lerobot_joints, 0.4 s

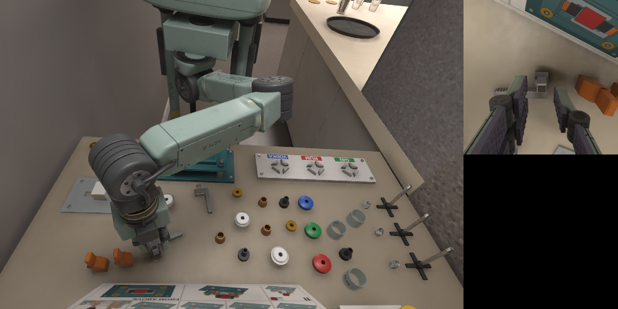R joints -55 111 84 90 69 96 105, 752 62 71, 0 0 -100, 61 -80 0, 28. Torso joints 577. Base. Camera 929 219 571, -68 -6 -73, -19 98 9
{"j1.pos": -54.5, "j2.pos": 111.2, "j3.pos": 84.2, "j4.pos": 89.7, "j5.pos": 68.7, "j6.pos": 95.7, "j7.pos": 105.3, "grip.pos": 23, "t1.pos": 577.4, "forward.pos": 0.0, "left.pos": 0.0, "turn_left.pos": 0.0}

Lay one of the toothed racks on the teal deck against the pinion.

{"j1.pos": -54.7, "j2.pos": 110.2, "j3.pos": 86.7, "j4.pos": 91.5, "j5.pos": 69.7, "j6.pos": 92.7, "j7.pos": 104.3, "grip.pos": 23, "t1.pos": 577.2, "forward.pos": -0.1, "left.pos": 0.0, "turn_left.pos": 0.0}
